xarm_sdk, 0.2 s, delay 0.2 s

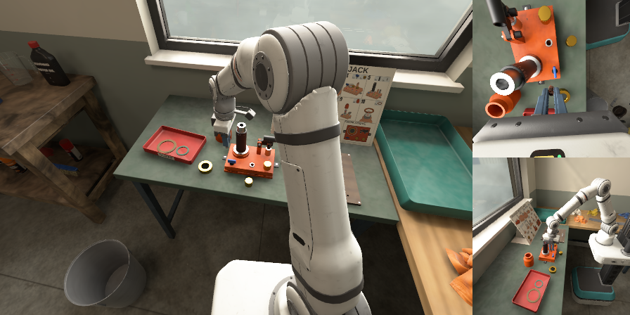R 553 234 135, 0 -1 -100, -99 16 -1, 10. Base. Camera 1 156 684, 65 5 -75, 8 -100 0
arm.set_servo_cartesian([553.3, 234.5, 135.4, -179.7, -0.5, -99.4])
arm.set_gripper_position(79)
base.move(0.0, 0.0, 0.0)

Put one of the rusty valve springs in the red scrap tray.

arm.set_servo_cartesian([573.6, 336.8, 117.7, -179.7, 0.3, -131.8])
arm.set_gripper_position(0)
base.move(-0.1, 0.0, 0.0)
